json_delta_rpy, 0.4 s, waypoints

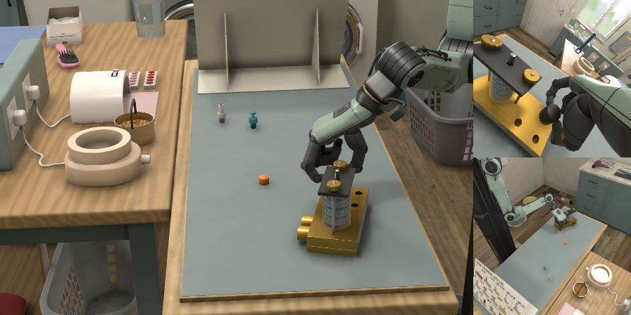R 475 180 75, 0 2 -100, 91 -42 -1, 8, tips 7 36 130, 39 75 131, 8 53 85, -14 50 75. Base. Camera 1059 1447 808, -26 -86 -44, -95 31 -3

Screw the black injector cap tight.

{"arm": {"position": {"x": 0.2, "y": 0.3, "z": -0.6}, "rotation": {"roll": 0.0, "pitch": 0.1, "yaw": 0.0}, "grip": 0.00, "thumb": {"thumb_x": 13.5, "thumb_y": 2.7, "thumb_z": -2.7}, "index": {"index_x": -10.9, "index_y": -3.3, "index_z": -3.6}, "middle": {"middle_x": 0.0, "middle_y": 0.0, "middle_z": 0.1}, "ring": {"ring_x": 0.0, "ring_y": 0.0, "ring_z": -0.8}}}
